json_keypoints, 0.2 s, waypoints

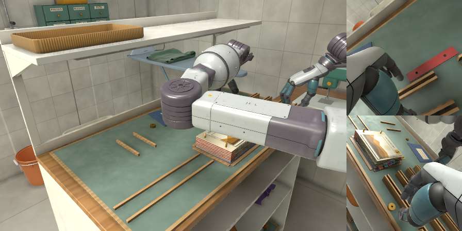R 514 -16 122, 0 0 -100, 63 78 0, 21, tips 21 48 153, 30 90 155, 6 89 155. L 754 140 65, -32 -11 -94, -88 -33 34, 50, tips 22 -10 153, 22 -106 155, 9 -54 92. Base. Camera -109 792 519, 83 -36 -43, -41 -91 -2
{"right": {"points": [514.8, -16.6, 242.4, 501.7, -32.3, 122.4, 527.3, -0.5, 122.4], "thumb": [21.1, 48.2, 152.8], "index": [29.7, 90.2, 154.7], "middle": [5.7, 88.7, 154.6]}, "left": {"points": [792.0, 154.1, 177.9, 723.1, 128.8, 76.8, 784.4, 152.1, 53.2], "thumb": [21.7, -10.0, 153.4], "index": [21.5, -105.7, 154.5], "middle": [8.9, -54.4, 92.5]}, "base": [0.0, 0.0, 0.000]}

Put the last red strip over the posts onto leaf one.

{"right": {"points": [514.7, -16.5, 242.4, 501.5, -32.4, 122.4, 527.4, -0.3, 122.4], "thumb": [21.6, 48.7, 153.0], "index": [29.6, 90.7, 154.6]}, "left": {"points": [792.0, 154.1, 173.9, 723.0, 128.7, 72.8, 784.5, 152.1, 49.2], "thumb": [21.9, -10.4, 153.2], "index": [21.6, -106.0, 154.5], "middle": [8.9, -54.2, 92.1]}, "base": [0.0, 0.2, 0.000]}
